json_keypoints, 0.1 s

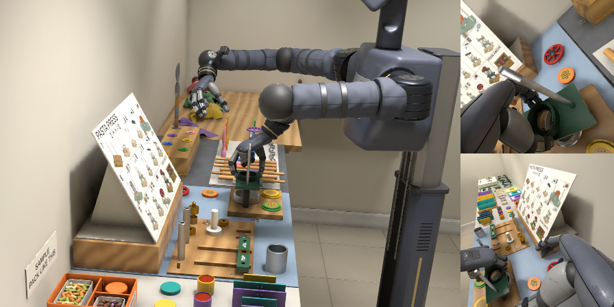R 502 -244 1057, -43 53 -73, 78 62 0, 89, tips 15 -5 124, 24 99 125, 6 99 125, -9 40 66, -21 39 59. L 410 -77 904, 1 14 -99, -100 5 0, 56, tips 16 -10 125, 24 -81 125, 7 -80 125, -10 -43 56, -22 -42 51. Base. Camera 717 1595 1521, -14 -94 -31, -99 13 6
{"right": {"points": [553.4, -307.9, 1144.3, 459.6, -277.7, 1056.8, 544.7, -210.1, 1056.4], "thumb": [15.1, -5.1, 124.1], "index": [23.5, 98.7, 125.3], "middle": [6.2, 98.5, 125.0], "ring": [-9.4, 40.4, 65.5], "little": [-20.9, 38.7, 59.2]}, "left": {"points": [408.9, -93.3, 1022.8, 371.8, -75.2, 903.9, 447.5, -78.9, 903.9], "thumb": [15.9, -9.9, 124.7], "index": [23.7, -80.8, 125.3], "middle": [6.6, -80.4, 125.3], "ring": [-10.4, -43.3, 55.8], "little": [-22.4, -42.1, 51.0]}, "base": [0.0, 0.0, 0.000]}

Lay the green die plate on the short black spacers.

{"right": {"points": [553.1, -307.7, 1145.2, 459.5, -277.4, 1057.7, 544.5, -209.9, 1057.4], "thumb": [15.2, -4.3, 124.1], "index": [23.4, 98.2, 125.3], "middle": [6.1, 99.3, 125.0], "ring": [-9.5, 40.6, 65.5], "little": [-20.6, 38.7, 59.3]}, "left": {"points": [408.7, -92.7, 1019.8, 378.9, -75.1, 900.9, 439.9, -77.9, 900.9], "thumb": [18.6, -47.9, 115.7], "index": [22.1, -60.8, 122.0], "middle": [6.1, -60.9, 120.2], "ring": [-10.7, -42.7, 55.5], "little": [-21.8, -41.7, 50.9]}, "base": [-0.1, 0.0, 0.000]}
